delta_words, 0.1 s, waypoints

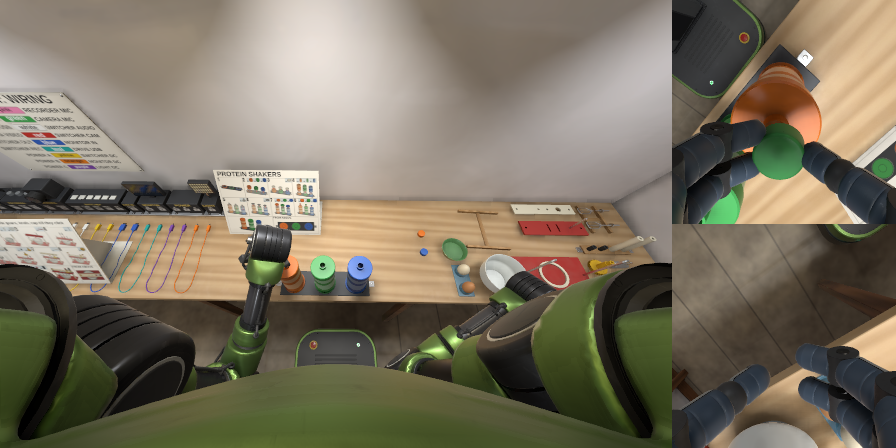R 519 759 96, 0 100 0, -88 -1 48, 16, tips 0 -17 145, 12 16 147, -12 16 147. L -180 655 259, -1 100 -1, -57 1 82, 21, tips 0 18 143, 12 -19 146, -12 -21 146. Base. Camera 924, 0 86 51, 100 0 0

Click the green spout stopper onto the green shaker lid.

R right 0 tipaway 0t500499501i500500500m500501500 L right 97 up 14 near 2 cw 5 tipright 1 close 14t500472486i500527488m500528488 B500500500
